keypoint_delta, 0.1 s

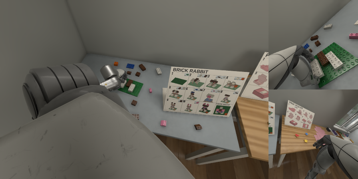R 657 412 -77, 0 100 0, 83 0 56, 104, tips 9 -10 133, 25 112 135, 7 113 135, -11 113 131. L -89 723 568, 0 100 -1, -39 -1 -92, 57, tips 13 -14 134, 25 -87 135, 7 -88 135, -11 -47 60. Base. Head 55 55. Camera 767, 0 82 57, 100 0 0

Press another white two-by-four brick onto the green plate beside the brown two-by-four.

R500500500500500500500500500 L501505499505500515493499488t503453485i498525495m499524493r499501500 B500500500
